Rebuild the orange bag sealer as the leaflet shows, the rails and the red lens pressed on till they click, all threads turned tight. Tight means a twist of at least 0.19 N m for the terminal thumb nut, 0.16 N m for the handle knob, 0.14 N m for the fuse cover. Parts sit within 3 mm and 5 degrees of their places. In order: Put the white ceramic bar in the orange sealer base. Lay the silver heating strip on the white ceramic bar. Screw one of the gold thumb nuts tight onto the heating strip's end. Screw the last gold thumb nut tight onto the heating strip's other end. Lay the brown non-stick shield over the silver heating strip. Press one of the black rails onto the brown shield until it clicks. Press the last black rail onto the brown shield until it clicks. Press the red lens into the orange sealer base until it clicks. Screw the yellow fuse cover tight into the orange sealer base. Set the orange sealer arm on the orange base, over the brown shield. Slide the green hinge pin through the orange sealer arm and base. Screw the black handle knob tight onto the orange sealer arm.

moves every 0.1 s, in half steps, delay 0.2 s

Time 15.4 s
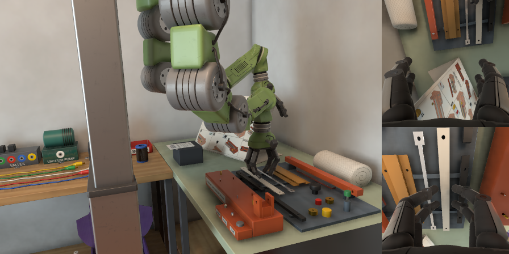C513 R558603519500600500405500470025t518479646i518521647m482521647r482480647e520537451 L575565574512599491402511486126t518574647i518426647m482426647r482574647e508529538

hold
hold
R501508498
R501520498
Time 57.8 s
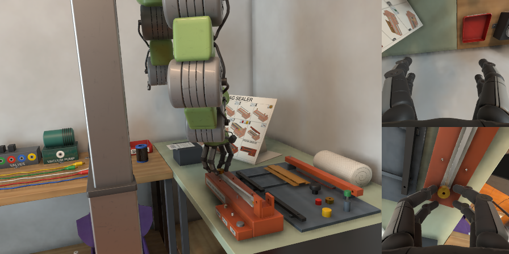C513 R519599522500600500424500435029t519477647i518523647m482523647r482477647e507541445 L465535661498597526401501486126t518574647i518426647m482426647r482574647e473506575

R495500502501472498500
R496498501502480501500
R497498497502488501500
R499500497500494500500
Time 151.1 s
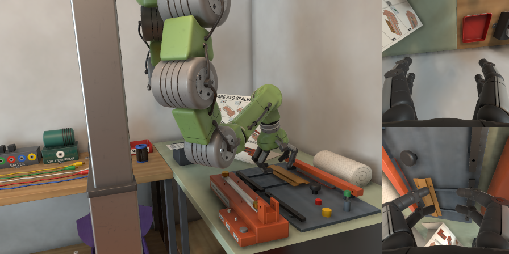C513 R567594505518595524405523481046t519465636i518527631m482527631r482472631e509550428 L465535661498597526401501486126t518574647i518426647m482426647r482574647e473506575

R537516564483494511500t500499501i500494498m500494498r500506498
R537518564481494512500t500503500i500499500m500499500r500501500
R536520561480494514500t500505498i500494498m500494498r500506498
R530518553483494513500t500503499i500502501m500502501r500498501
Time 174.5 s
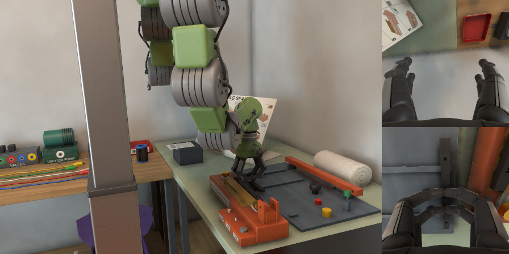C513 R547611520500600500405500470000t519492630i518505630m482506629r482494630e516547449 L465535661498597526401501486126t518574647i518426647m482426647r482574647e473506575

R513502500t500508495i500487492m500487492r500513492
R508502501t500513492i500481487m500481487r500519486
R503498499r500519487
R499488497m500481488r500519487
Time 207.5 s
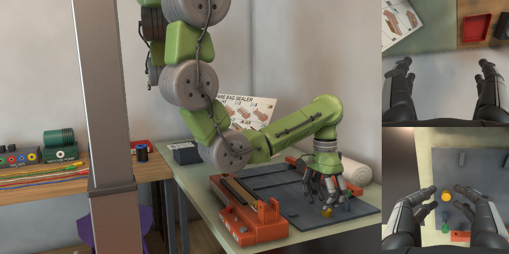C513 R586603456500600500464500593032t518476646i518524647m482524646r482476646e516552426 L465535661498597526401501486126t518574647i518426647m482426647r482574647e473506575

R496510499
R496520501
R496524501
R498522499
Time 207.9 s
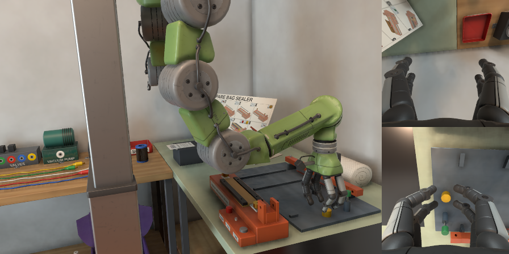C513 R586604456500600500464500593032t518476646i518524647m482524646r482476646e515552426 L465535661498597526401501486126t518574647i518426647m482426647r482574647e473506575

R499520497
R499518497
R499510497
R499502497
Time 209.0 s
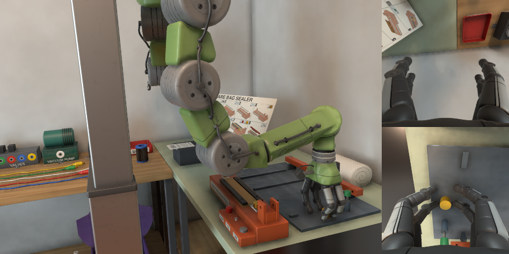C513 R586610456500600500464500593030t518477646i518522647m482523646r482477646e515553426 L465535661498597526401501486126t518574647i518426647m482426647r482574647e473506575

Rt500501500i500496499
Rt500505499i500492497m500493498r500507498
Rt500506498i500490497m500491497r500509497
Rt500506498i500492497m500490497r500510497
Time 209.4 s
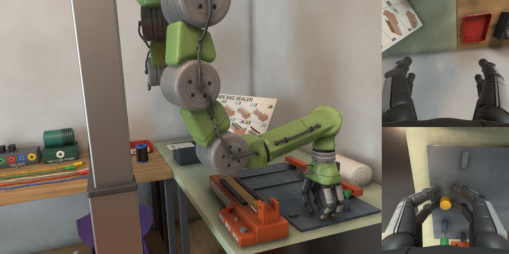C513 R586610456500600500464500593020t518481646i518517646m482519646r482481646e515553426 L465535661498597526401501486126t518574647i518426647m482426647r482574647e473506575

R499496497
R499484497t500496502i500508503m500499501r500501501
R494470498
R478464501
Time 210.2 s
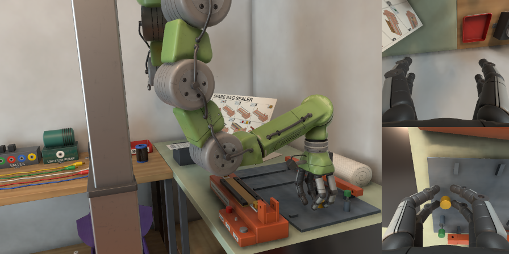C513 R579602457502600500465500594018t518483647i518517647m482519647r482481648e511553424 L465535661498597526401501486126t518574647i518426647m482426647r482574647e473506575

R405464505501504498500r500503499
R404470500503504499500m500496499
R404476496502504501500r500504499
R403482487499506502500m500496498
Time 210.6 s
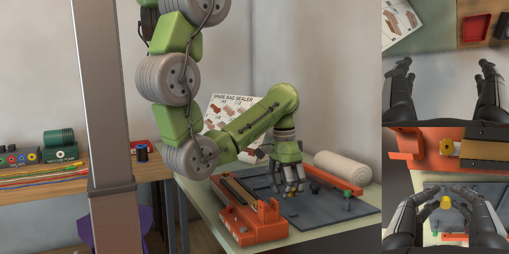C513 R559593459505600501468501595019t518483647i518517647m482519647r482481647e497552417 L465535661498597526401501486126t518574647i518426647m482426647r482574647e473506575

R404490479499506502500r500504498
R406504473501504504500m500495498
R410518466500504506500r500505498
R420532462500506506500
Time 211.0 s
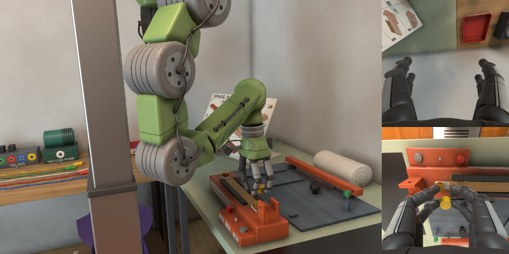C513 R538590456505600501472501596019t518483647i518517647m482519647r482481647e485548403 L465535661498597526401501486126t518574647i518426647m482426647r482574647e473506575

R435540462500506506500
R460536475
R482528490
R495520496499500502500m500494499r500506499
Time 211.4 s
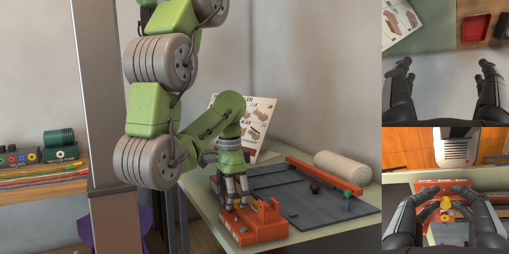C513 R522597448501600500475500597019t518483647i518517647m482519647r482481647e479543385 L465535661498597526401501486126t518574647i518426647m482426647r482574647e473506575

R497512497
R499506497
Rm500494498
Rr500506498
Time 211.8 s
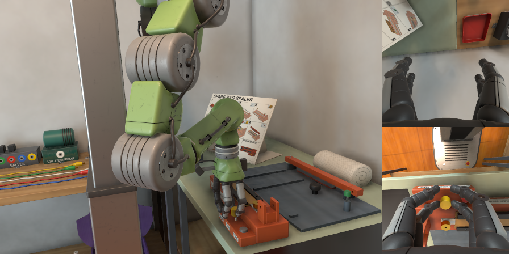C513 R520601448501600500475500597019t518483647i518517647m482518647r482482647e479542382 L465535661498597526401501486126t518574647i518426647m482426647r482574647e473506575

hold
Rm500493498
Rr500507498
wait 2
R501502498m500493497r500507497
R503506497
R503508497
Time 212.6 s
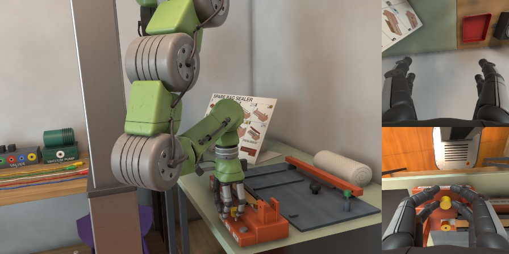C513 R520601448500600500475500597019t518483647i518517647m482518647r482482647e479542382 L465535661498597526401501486126t518574647i518426647m482426647r482574647e473506575

R501508498
R501510498r500508498
R501510498m500492498
hold
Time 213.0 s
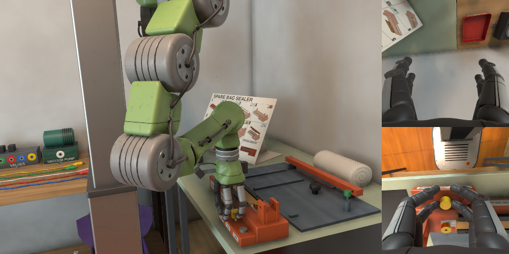C513 R520603448500600500475500597019t518483647i518517647m482518646r482482646e479542383 L465535661498597526401501486126t518574647i518426647m482426647r482574647e473506575

hold
hold
R514502490t500502499i500497499m500494498r500506498
R526504486t500506498i500492497m500491497r500509497
R518504504t500507498i500490497m500487496r500509497
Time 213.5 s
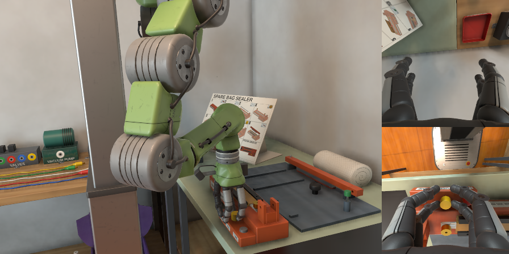C513 R520604448500600500475500597019t518483647i518517647m482518647r482482647e479542383 L465535661498597526401501486126t518574647i518426647m482426647r482574647e473506575

R495504521i500492497
R465502515t500496501i500505502m500499500r500495502
R443502499t500495502i500508503m500504502r500499501
R455504476
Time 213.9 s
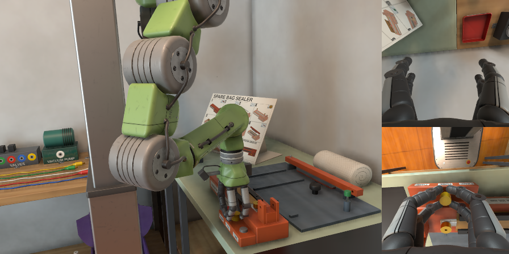C513 R523604449501600500475500597003t518489645i518508644m482512645r482484646e479544386 L465535661498597526401501486126t518574647i518426647m482426647r482574647e473506575

R492500468r500509498
R530500481r500504499
R552500501
R541500521m500495498
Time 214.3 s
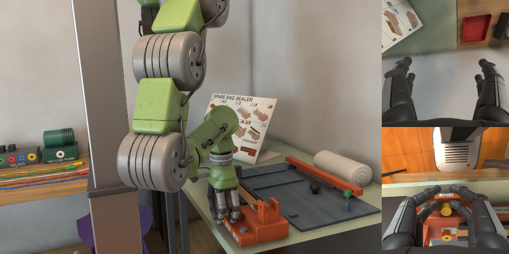C513 R516605446501600500475500597015t518484646i518515646m482516647r482482647e481540377 L466535661498597526401501486126t518574647i518426647m482426647r482574647e473506575

R509500529m500489497
R473500516
R448502497m500498500
R457502477m500501500r500510498
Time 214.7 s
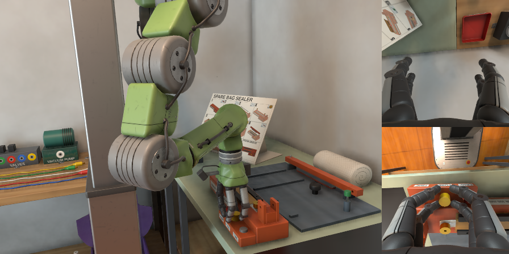C513 R522604449501600500475500597016t518484647i518516647m482517647r482480647e479544386 L465535662498597526401502486126t518574647i518426647m482426647r482574647e472506575

R492498468r500512497
R529498478r500504499
R552500501r500500501
R543500522m500494499r500498501
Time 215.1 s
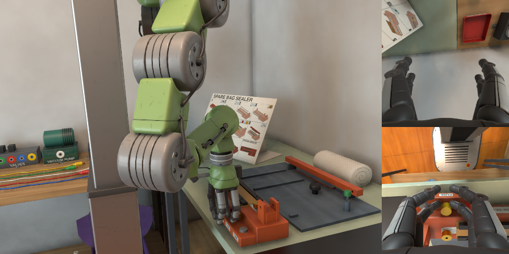C513 R517605445500600500475500597016t518484647i518516647m482516646r482484646e481540377 L465535661498597526401501486126t518574647i518426647m482426647r482574647e473506575

R511502529m500489498
R473502516m500493499
R448502497m500498500
R457502477r500510497
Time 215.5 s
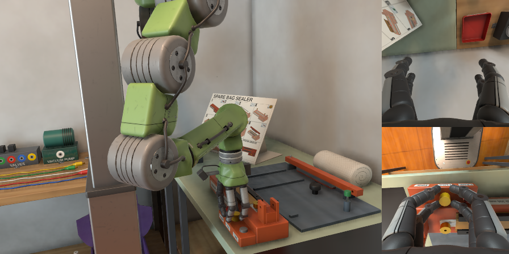C513 R522604449501600500475500597016t518484647i518516647m482517647r482480648e479544386 L465535662498597526401502486126t518574647i518426647m482426647r482574647e472506575

R490500469m500501500r500511497
R528500480r500504499
R552498501r500500501
R543498522r500499501
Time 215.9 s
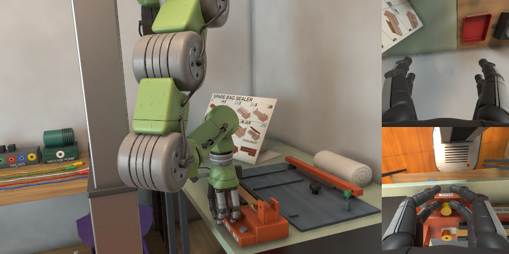C513 R517605445500600500475500597016t518484647i518516647m482515647r482484646e481540377 L465535661498597526401501486126t518574647i518426647m482426647r482574647e473506575

R513502528m500489497r500499500
R473502516
R448502497m500498500
R457502477m500501501r500510498
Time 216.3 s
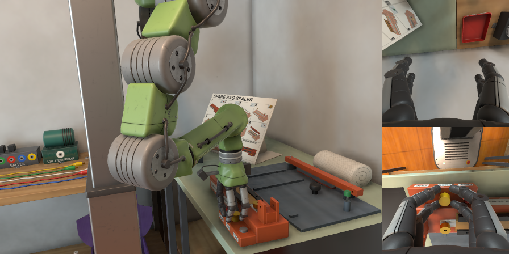C513 R522604449501600500475500597016t518484647i518516647m482517647r482480648e478544386 L465535662498597526401502486126t518574647i518426647m482426647r482574647e472506575

R492498470r500511497
R528498480m500501500r500504499
R552500501r500501500
R543500522m500495498r500499500
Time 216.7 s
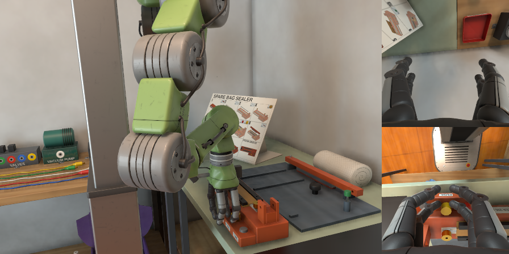C513 R517605445500600500475500597016t518484647i518516647m482516647r482484646e481540377 L465535661498597526401501486126t518574647i518426647m482426647r482574647e473506575

R512502527m500489497r500499500
R471502515r500499500
R446500496m500498500
R457502477m500501500r500510498
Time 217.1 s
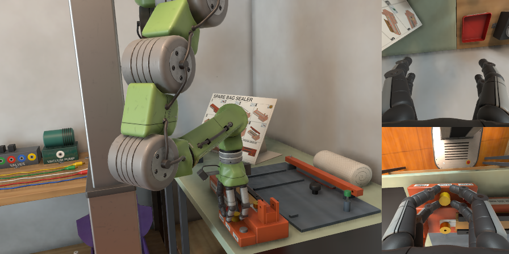C513 R523604449501600500475500597016t518484647i518516647m482517646r482481647e479544386 L465535662498597526401502486126t518574647i518426647m482426647r482574647e472506575

R492500470m500501501r500511498
R530500481r500504499
R552500501r500500501
R544500520m500495499r500499501
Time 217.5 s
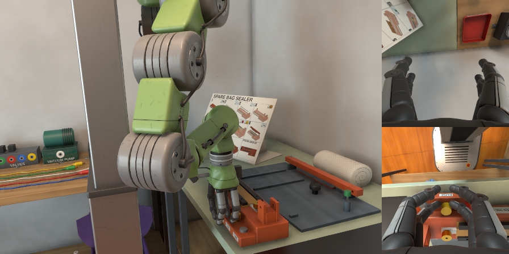C513 R517605445500600500475500597016t518484647i518516647m482516646r482484646e481540377 L465535661498597526401501486126t518574647i518426647m482426647r482574647e473506575

R512502527m500490497r500499500
R473502516m500493498
R446500496m500498500
R457502477m500501500r500510498
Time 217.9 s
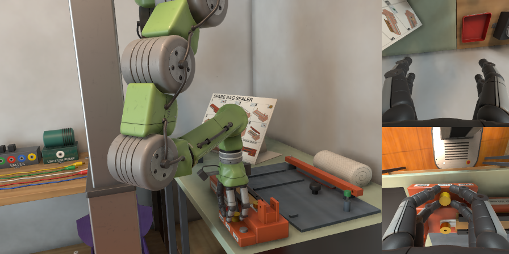C513 R523604449501600500475500597016t518484647i518516647m482517647r482481648e478544386 L465535662498597526401502486126t518574647i518426647m482426647r482574647e472506575

R486500468r500511497
R498498476r500503499
hold
Rr500498501
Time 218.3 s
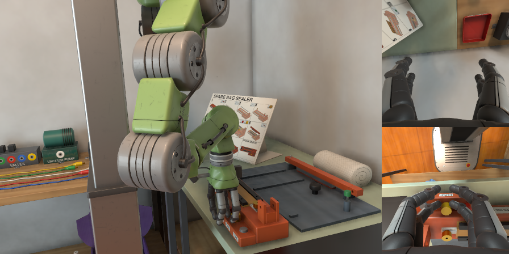C513 R516605446501600500475500597016t518484647i518516647m482515646r482483647e481540377 L466535661498597526401501486126t518574647i518426647m482426647r482574647e473506575

hold
hold
hold
R529500502
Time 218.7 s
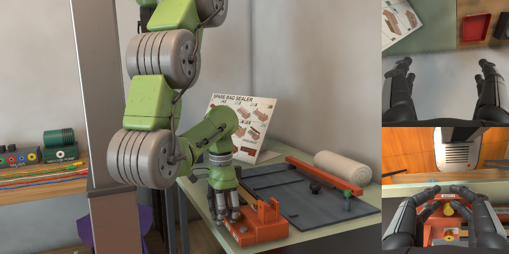C513 R516604445500600500475500597016t518484647i518516647m482516646r482484646e479539377 L465535661498597526401501486126t518574647i518426647m482426647r482574647e472506575

R554500508
R545500524
R510502531m500488498
R473502518
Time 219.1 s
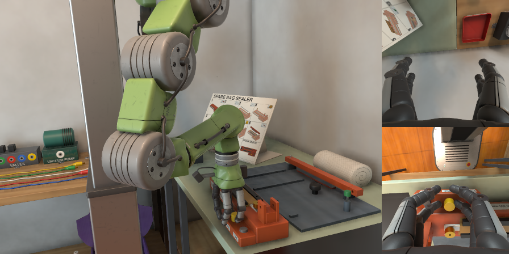C513 R521604446500600500475500597016t518484647i518516647m482526648r482484647e475542384 L464535661498597526401502486126t518574647i518426647m482426647r482574647e473506575

R448500497m500498500r500504499
R458502475r500511497
R492500468m500501500r500512497
R531500479r500504499
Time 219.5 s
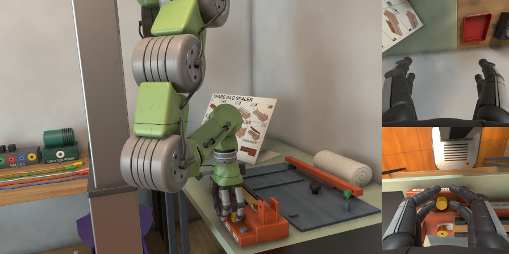C513 R518605449501600499475501597016t518484647i518516647m482515647r482475649e484542380 L466535661498597526401501486126t518574647i518426647m482426647r482574647e473506575

R552500501r500500501
R543500522r500499501
R511502529m500489497r500499500
R471502515
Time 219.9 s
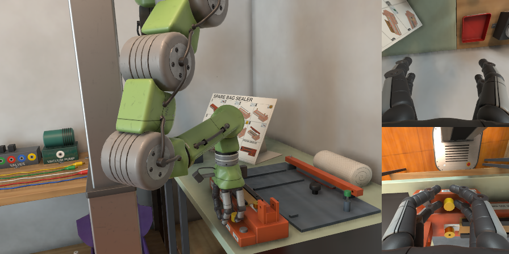C513 R521604446500600500475500597016t518484647i518516647m482525649r482485646e475542384 L464535661498597526401502486126t518574647i518426647m482426647r482574647e472506575

R446500496m500498500
R458500475m500501501r500511498
R492500468r500511498
R530500481r500504499
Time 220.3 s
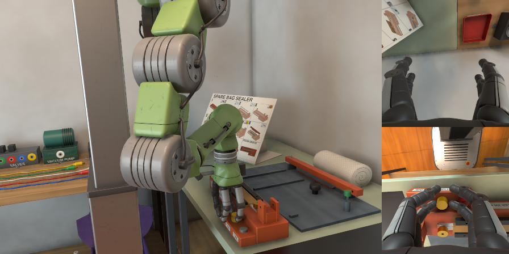C513 R518605449501600499475501597016t518484647i518516647m482515646r482476648e484542379 L466535661497597526401501486126t518574647i518426647m482426647r482574647e473506575

R552498501r500499500
R543500522m500495498
R515502531m500489497r500499500
R475502517m500493498
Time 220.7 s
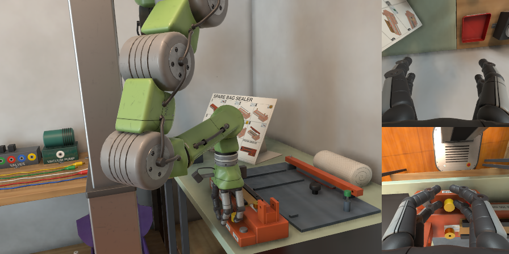C513 R521604446500600500475500597016t518484647i518516647m482525649r482485646e475542384 L464535661498597526401502486126t518574647i518426647m482426647r482574647e472506575

R448500497m500498500
R455502476r500510498
R490498469m500501500r500511497
R528498480m500501500r500504499
